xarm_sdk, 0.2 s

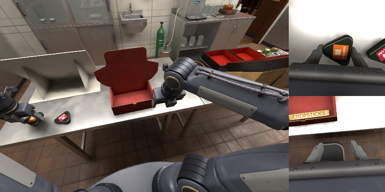R 339 -170 146, 31 0 -95, -1 -100 0, 70. L 468 455 38, 14 -1 -99, -4 -100 0, 69. Base. Camera 49 -18 548, 65 -16 -74, -23 -97 0
right.set_servo_cartesian([338.6, -170.2, 146.4, 179.9, -18.0, -0.3])
right.set_gripper_position(541)
left.set_servo_cartesian([468.1, 455.1, 38.4, 179.9, -7.9, -2.4])
left.set_gripper_position(536)
base.move(0.0, 0.0, 0.0)

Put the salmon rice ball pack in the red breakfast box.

right.set_servo_cartesian([338.2, -170.3, 146.6, 179.9, -18.0, -0.3])
left.set_servo_cartesian([470.5, 415.1, 63.5, 179.9, -7.9, -2.4])
left.set_gripper_position(527)
base.move(0.0, -0.1, 0.0)
